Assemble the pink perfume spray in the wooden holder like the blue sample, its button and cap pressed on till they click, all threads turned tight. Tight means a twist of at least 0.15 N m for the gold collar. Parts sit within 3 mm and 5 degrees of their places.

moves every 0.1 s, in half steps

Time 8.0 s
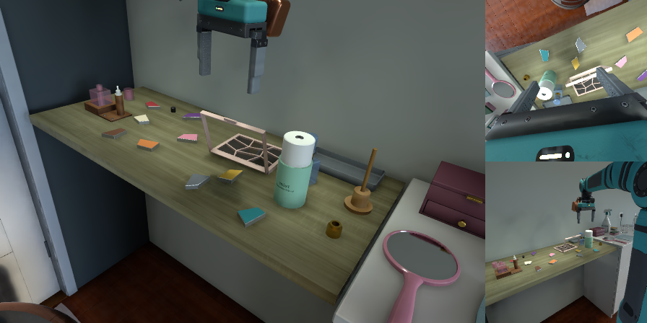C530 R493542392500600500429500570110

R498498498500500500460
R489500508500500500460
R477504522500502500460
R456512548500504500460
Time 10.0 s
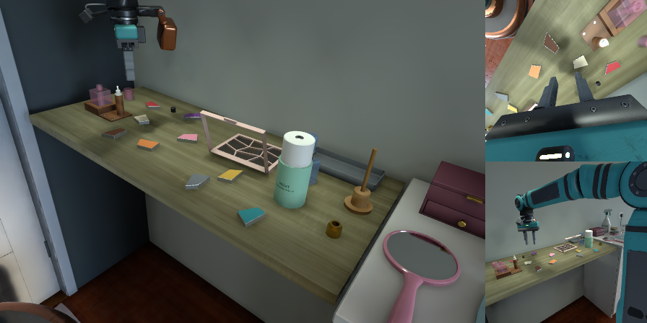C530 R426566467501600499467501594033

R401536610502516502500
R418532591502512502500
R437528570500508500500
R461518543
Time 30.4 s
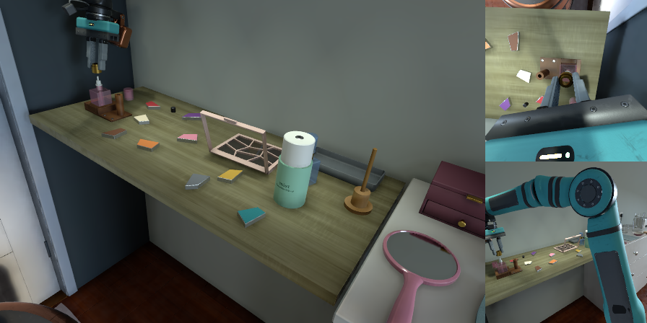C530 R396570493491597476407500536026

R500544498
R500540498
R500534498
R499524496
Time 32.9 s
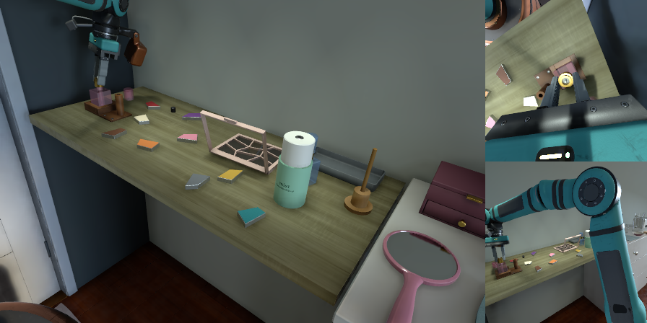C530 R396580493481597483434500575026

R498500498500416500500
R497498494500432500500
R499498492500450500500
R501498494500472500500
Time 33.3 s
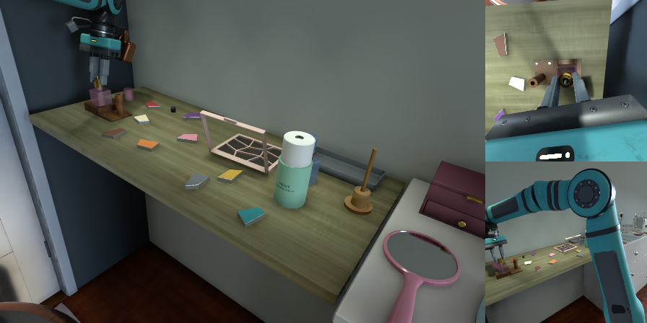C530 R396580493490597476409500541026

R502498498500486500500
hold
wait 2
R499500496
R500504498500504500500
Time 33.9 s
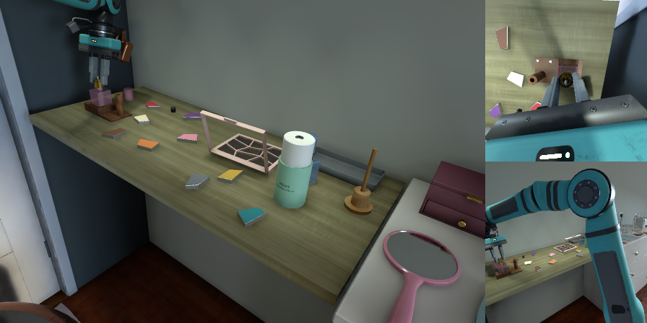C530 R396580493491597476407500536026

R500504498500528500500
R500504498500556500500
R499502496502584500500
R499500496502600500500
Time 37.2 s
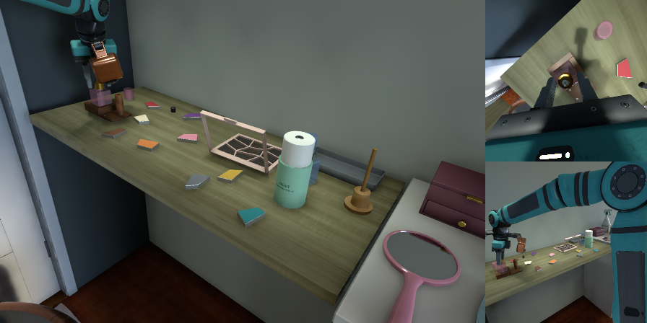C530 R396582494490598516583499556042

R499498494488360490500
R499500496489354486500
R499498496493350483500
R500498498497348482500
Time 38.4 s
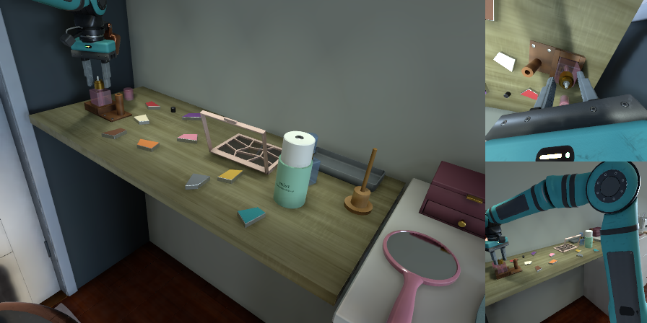C530 R396582493501600500400501504042

R500498498500354502500
R501496496500354502500
R501496496500354502500
R500496498500356500500
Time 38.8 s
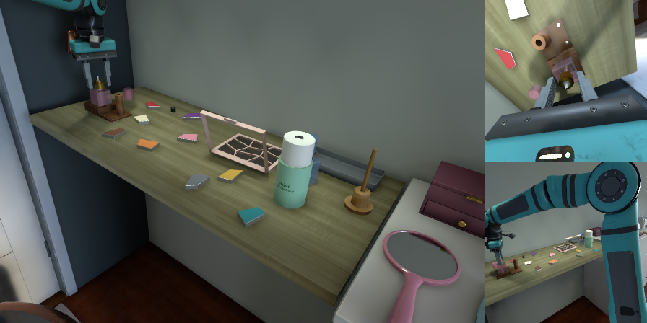C530 R396582493500600500430500429042

R500498498500356500500
R500498498500356500500
R500498498500354500500
R500496498500354500500
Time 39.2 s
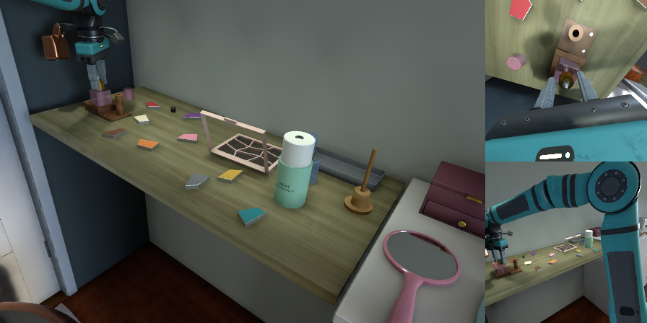C530 R396582493500600500504500400042

R500496498500354500500
R500496498498356500500
R501498496498360500500
R499498496500378500500
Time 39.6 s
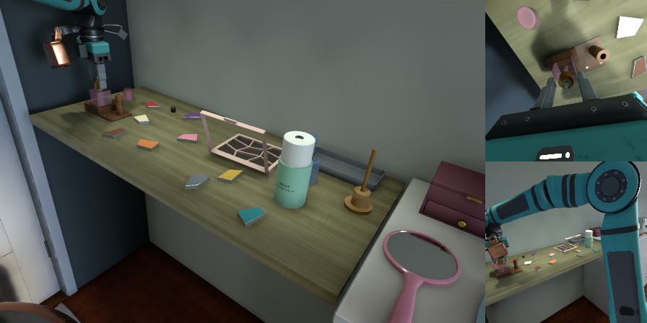C530 R396582493500600500575500434042

R499498496500402500460
R500496498500438500460
R500496498500468500469
hold
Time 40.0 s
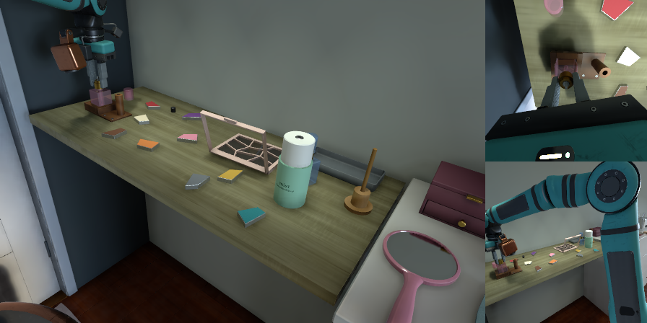C530 R396582493500600500594500465025

R500498498500504500500
R500498498500540500500
R500500498500578500500
R502500498500614500500
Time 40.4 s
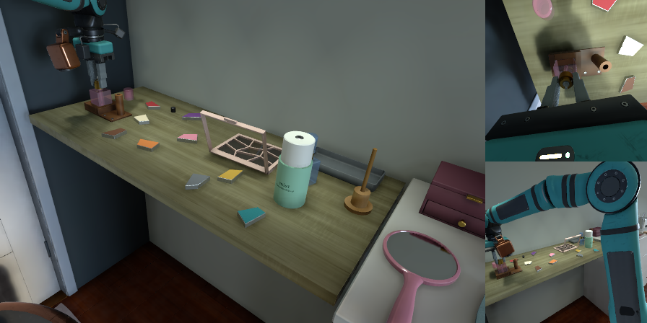C530 R396582493500600500582500443025

R502500498500632500500
R502500498500640500500
R502500498500644500500
R502500498500646500500
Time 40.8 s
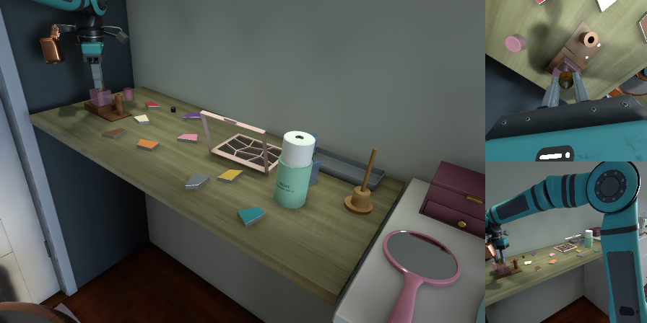C530 R396582493500600500517500402025

R501500496500646500500
R501500496500646498500
R501500496500644498500
R502500498500644498500
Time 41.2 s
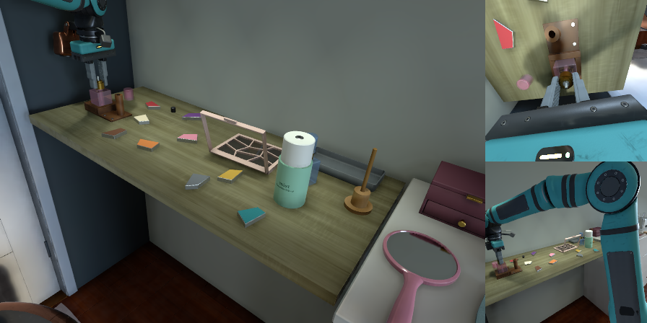C530 R396582493500600500439500420025

R502500498500646500500
R501500496500646500500
R501500496500646498500
R499500496500644498500
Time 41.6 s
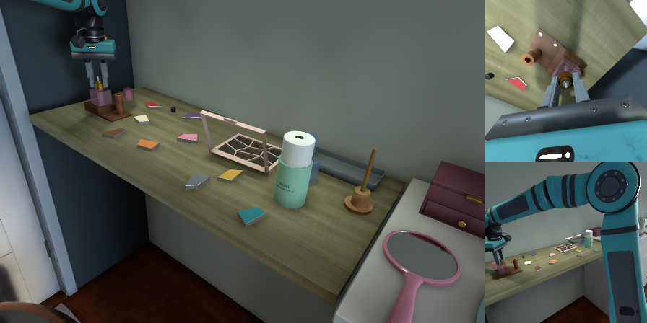C530 R396582493500600500400500491025

R499500496500646498500
R499500496500646500500
R499500496500646500500
R499500496500644500500
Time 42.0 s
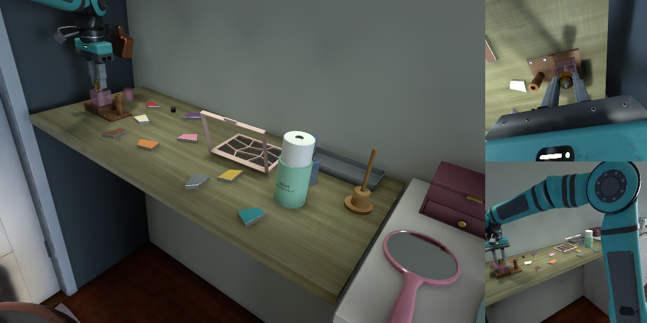C530 R396582493500600500426500567025

R500500498500644498500
R500500498500646498500
R500500498500646500500
R499500496500646500500
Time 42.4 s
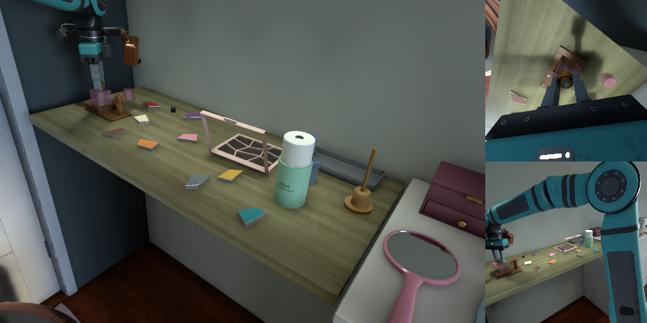C530 R396582493500600500498500600025

R499500496500644500500
R500500498500644500500
R500500498500644500500
R500500498500644500500
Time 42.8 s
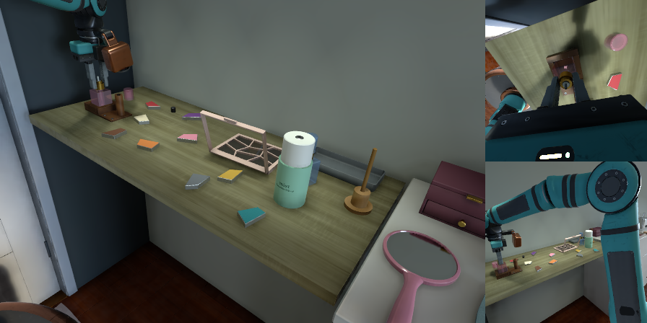C530 R396582493500600500572500569025

R500500498500636500500
R500500498500622500517
R500500498500586500500
R500498498500548500500
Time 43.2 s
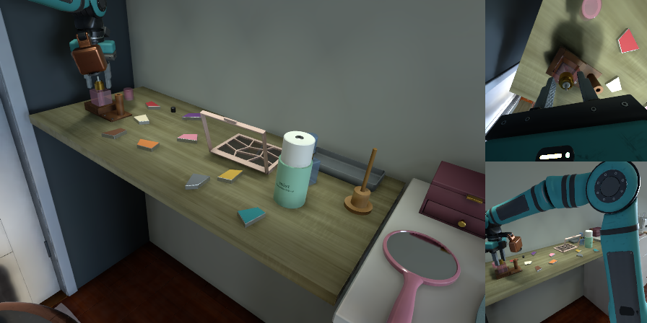C530 R396583493501600500599499512042

hold
hold
hold
hold
R499496496500454500500
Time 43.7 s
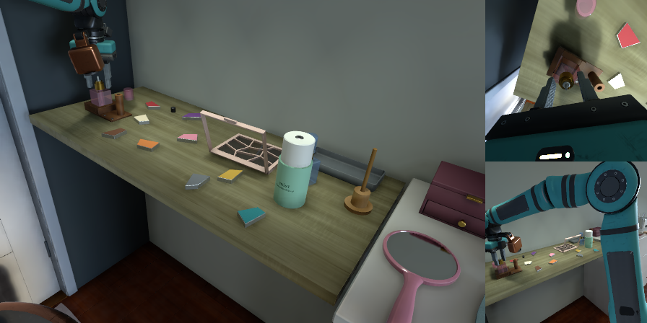C530 R396583493500600500600500508042

R499496496500408500500
R499496496500370500500
R500496498500358500500
R500496498500356500500
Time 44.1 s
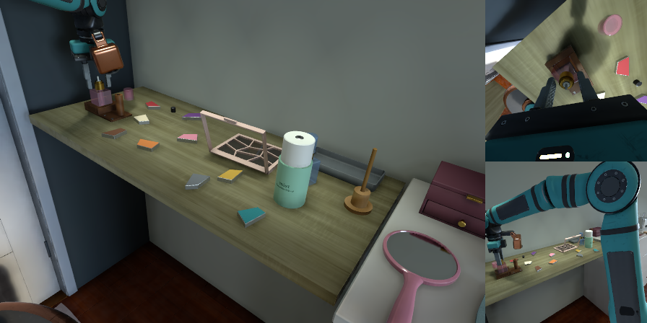C530 R396582493500600500578500562042

R500496498500356500500
R500496498500356500500
R500498498500356500500
R502498498500354500500
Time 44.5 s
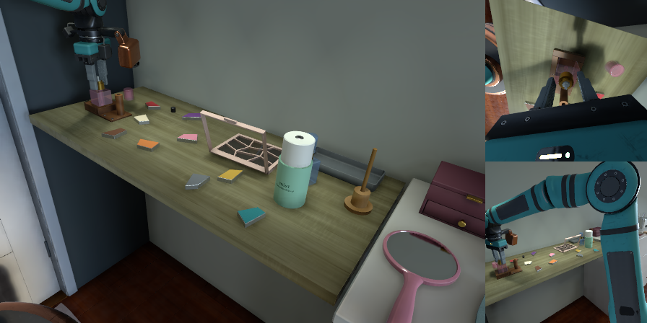C530 R396582493500600500508500600042

R501498496500354502500
R501496496500354502500
R499496496500356502500
R500496498502356500500
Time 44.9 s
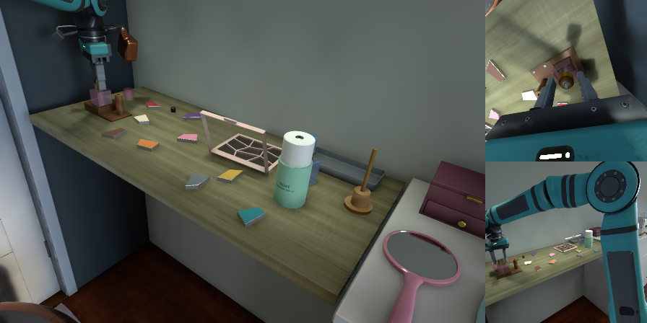C530 R396582493500600499432500573042

R500498498502356500500
R500498498500354500500
R500498498500354500500
R500496498500354500500
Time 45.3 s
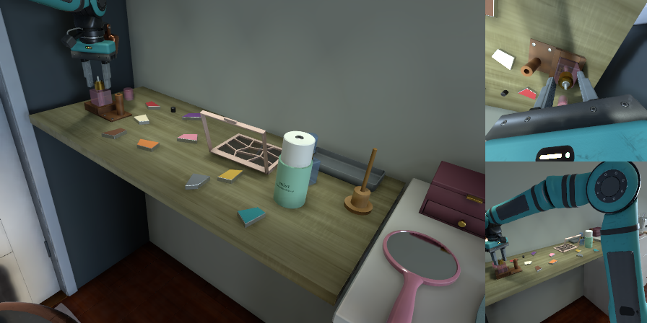C530 R396582493501600500400501500042

R500496498500356502500
R501496496500356502500
R502498498500356500500
R502498498500354500500
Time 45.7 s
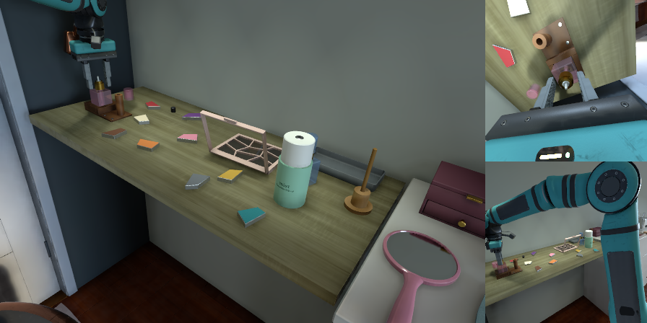C530 R396582493500600500432500426042

R500496498500354500500
R500496498498354500500
R500496498498356500500
R500498498500356500500
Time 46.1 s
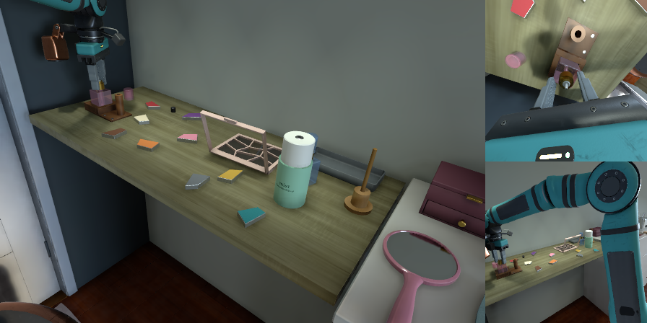C530 R396582493500600500508500400042

R499498496500356500500
R499498496500356500500
R499496496500370500500
R500498498500392500460
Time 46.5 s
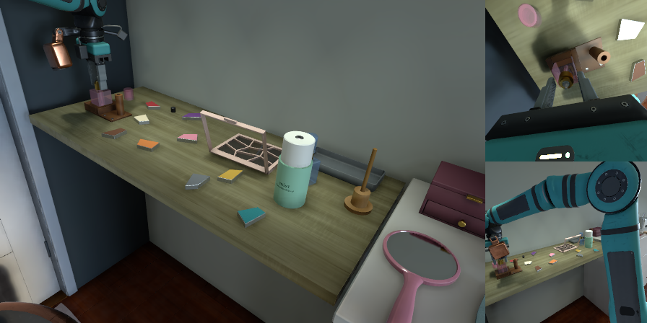C530 R396582493500600500578500437042

R500498498500428500460
R500498498500462500468
hold
hold
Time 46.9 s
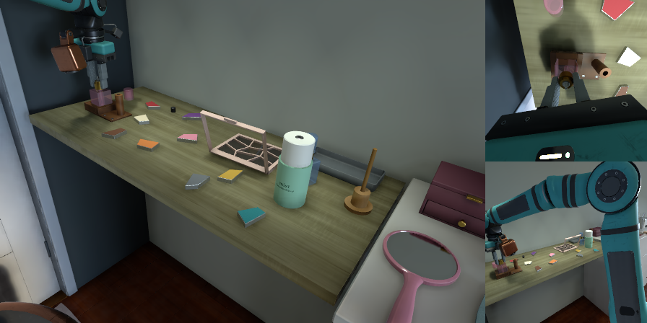C530 R396582493500600500594500465026

R500498498500528500500
R500498498500566500500
R502500498500606500500
R502500498500628500500
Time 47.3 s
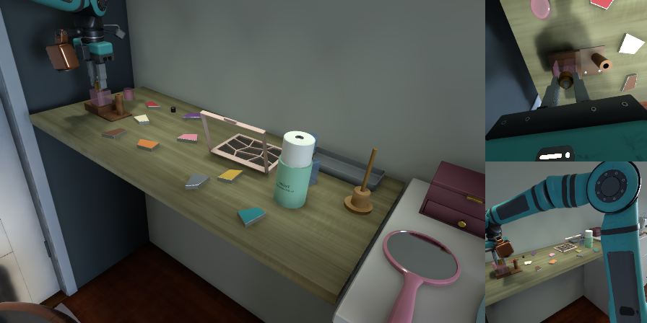C530 R396582493500600500580500440026

R502500498500640500500
R502500498500644500500
R500500498500646500500
R499500496500646500500
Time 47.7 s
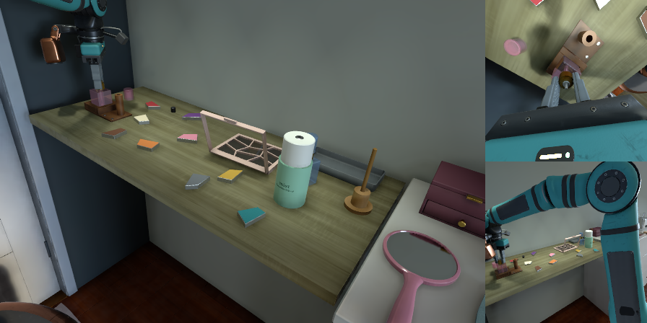C530 R396582493500600500512500401026

R499500496500648500500
R501500496500648500500
R501500496500648500500
R501500496500646500500
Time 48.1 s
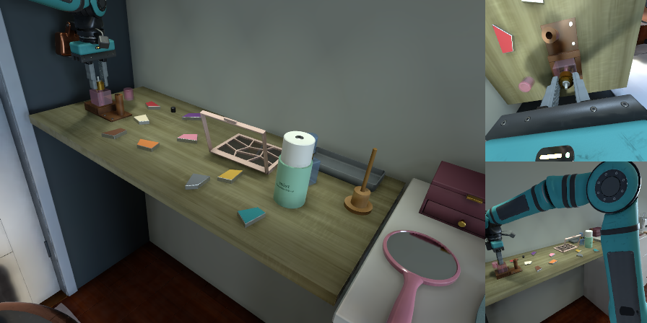C530 R396583493500600500434500424026

R499500496500646500500
R499500496500646500500
R499500496500646500500
R499500496500646500500
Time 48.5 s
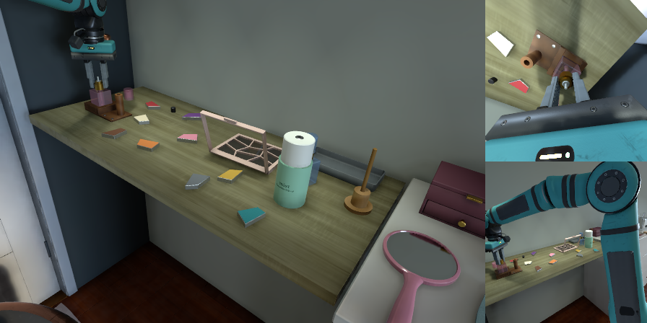C530 R396583493500600500400500497026

R499500496500648500500
R499500496500648500500
R500500498500648500500
R500500498500646500500
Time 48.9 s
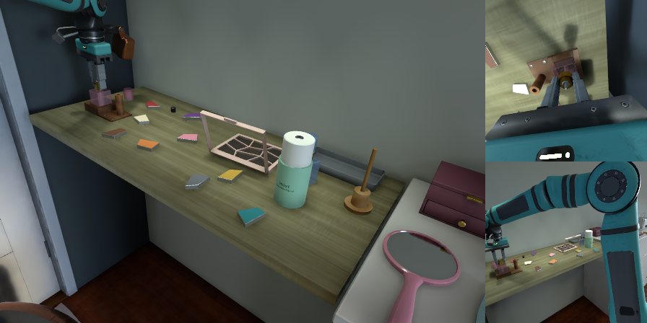C530 R396583493500600500431500572026

R500500498500646500500
R500500498500646500500
R500500498502646500500
R500500498500646500500
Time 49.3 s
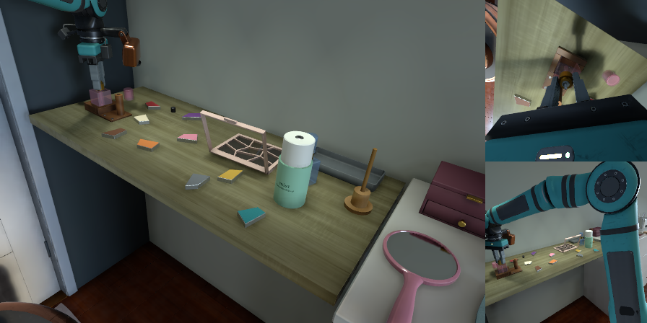C530 R396583493500600500507500600026

R500500498500646500500
R500500498500636500500
R500500498500620500500
R500498498500600500500
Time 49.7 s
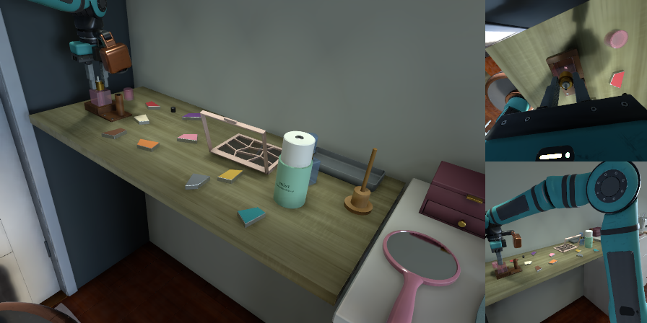C530 R396583493500600500574500567026

R500498498500580500500
R502498498500562500500
R501498496500546500500
R501498496500530500500
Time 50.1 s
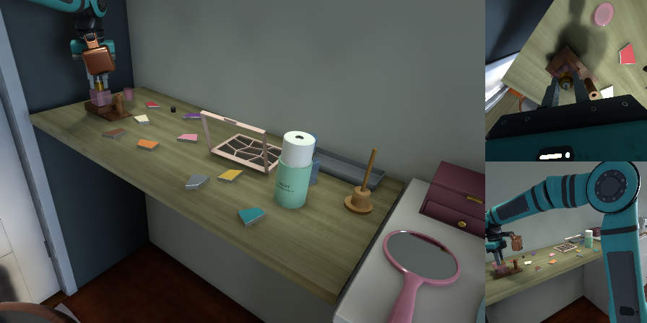C530 R396583493500600500594500533025

hold
R500498498
hold
hold
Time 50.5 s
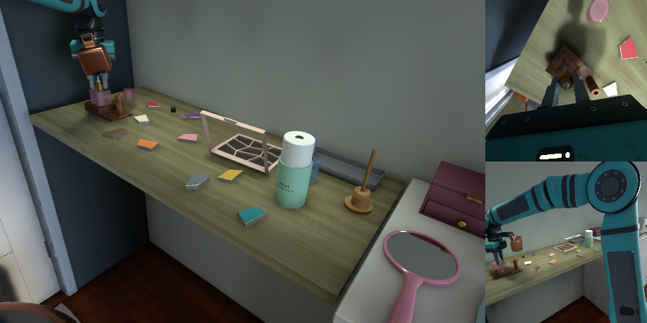C530 R396583493500600500596500527025

R500498498500502500517
hold
R500496498
hold
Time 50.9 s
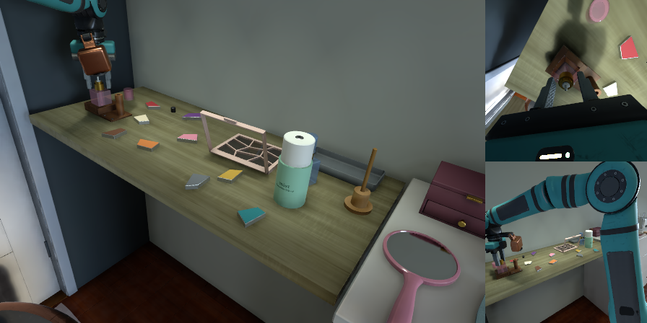C530 R396583493500600500596500527042

hold
hold
R502494498
R502478498
R502454498500498500494
